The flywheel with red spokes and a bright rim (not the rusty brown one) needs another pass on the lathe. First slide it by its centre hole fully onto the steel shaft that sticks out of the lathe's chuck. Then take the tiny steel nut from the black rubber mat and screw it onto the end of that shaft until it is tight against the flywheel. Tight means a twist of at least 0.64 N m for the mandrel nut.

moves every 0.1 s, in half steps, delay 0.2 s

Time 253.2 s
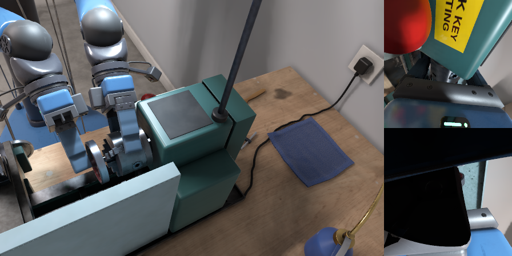C551 R471622319543572445536431437009e384593403 L489622329529556422529418451081e448600450

R498500500538496515500
R498500500518498506500
hold
hold
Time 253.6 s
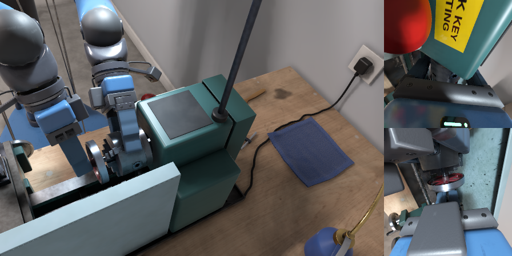C551 R471622319537586466544451425009e391582393 L489622329529556422529418451081e448600450

R500498498500500500513
R500498498498500500500
R500498498490502496500
R500498498480504491500
R500502500460506485500
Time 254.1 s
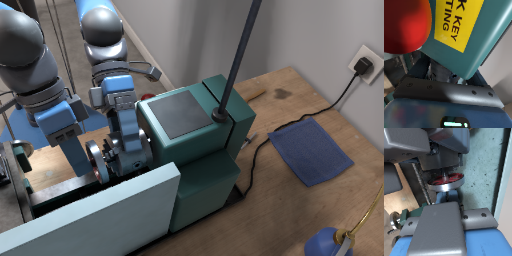C551 R471622319537586464544450425015e390583393 L489622329529556422529418451081e448600450

R500498498443508477500
R498498500439510472500
R500496498441508470500
R500496500445506473500
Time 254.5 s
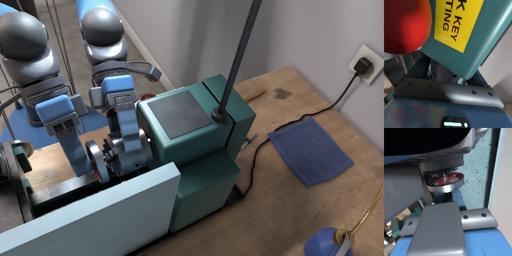C551 R471622318544564437532423444022e382595406 L489622329529556422529418451081e448600450

R500498502457504477500
R502498502466502481500
R502500502478500487500
hold
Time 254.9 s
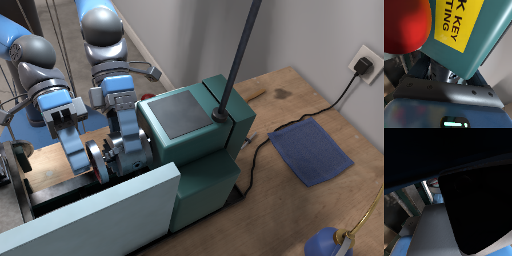C551 R471621318550528418514404475022e377600413 L489622329529556422529418451081e448600450

hold
R500498500500500500478
R498498500500500502500
R498498500508500506500
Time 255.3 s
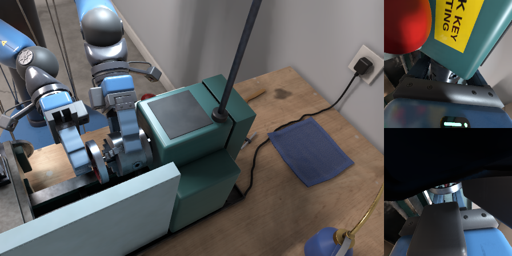C551 R471621318551521417510402482022e376601413 L489622329529556422529418451081e448600450

R498500498518500510500
R500500498530500515500
R500500498537498521500
R500502498545496525500
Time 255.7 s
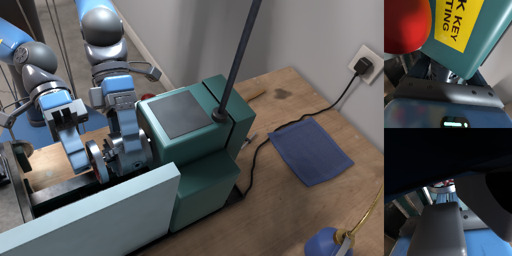C551 R471621318550531419516405473009e377600412 L489622329529556422529418451081e448600450

R500504498561492528500
R500504500569490530500
R500502500561490526500
R500502500546494517500
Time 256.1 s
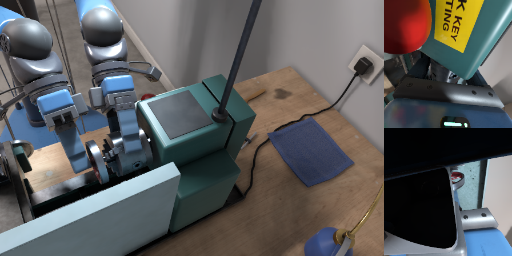C551 R471622318543569442535428440009e386590400 L489622329529556422529418451081e448600450

R500500500524498509500
hold
hold
R500498500500500498513
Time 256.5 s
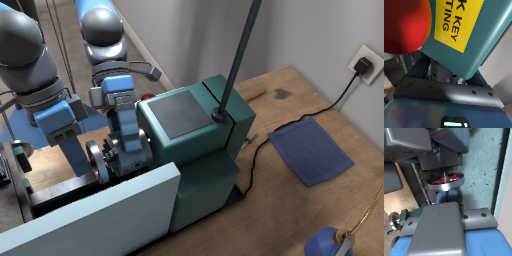C551 R471622319536587466544452425009e391581392 L489622329529556422529418451081e448600450

R500498500498500498500
R500498500492502496500
R500498500480502491500
R500502498460506485500
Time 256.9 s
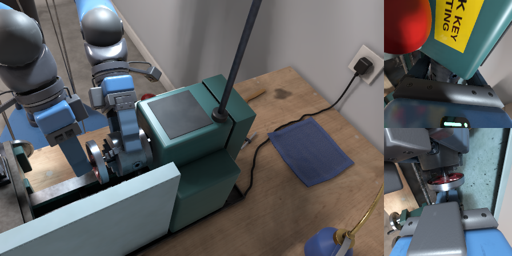C551 R471622319538585463543449426019e390583394 L489622329529556422529418451081e448600450

R500500498443510479500
R500496498439510472500
R500496498441508470500
R500496500447506473500
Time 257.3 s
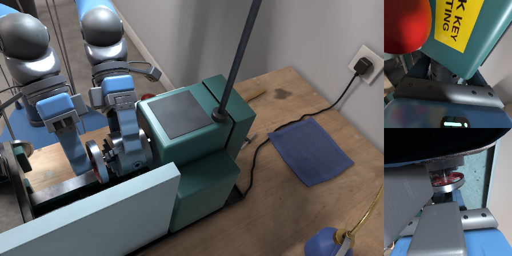C551 R471622318545559433529419448022e382595406 L489622329529556422529418451081e448600450

R500498502457504477500
R500498502464502481500
R500500502478500489500
R502500502492500496500
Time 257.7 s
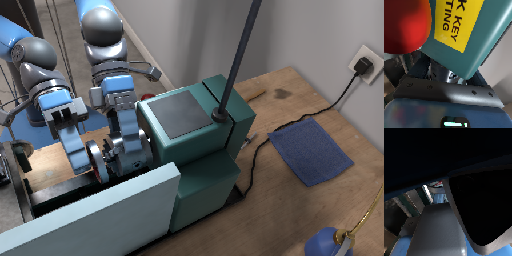C551 R471621318550525417512403478022e376601413 L489622329529556422529418451081e448600450

hold
hold
R498498498500500500478
hold
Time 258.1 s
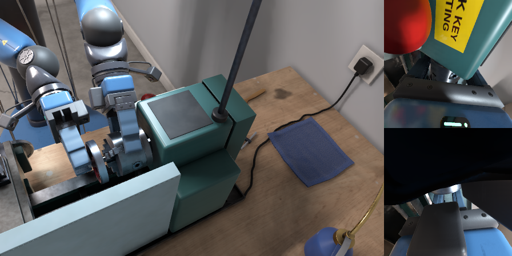C551 R471621319551521416510402482022e376601413 L489622329529556422529418451081e448600450

R500500500508500504500
R500500500518500510500
R500500498530498517500
R500502498539496521500
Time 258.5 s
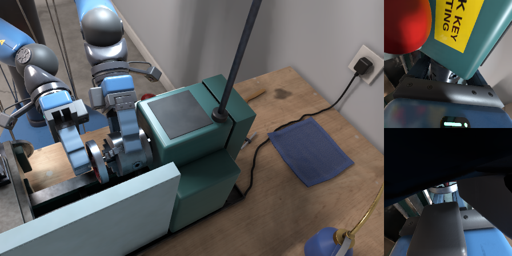C551 R471621318550528418514404476011e377600413 L489622329529556422529418451081e448600450

R500502500545496525500
R500504500559492530500
R500504500569490530500
R500502500561490524500
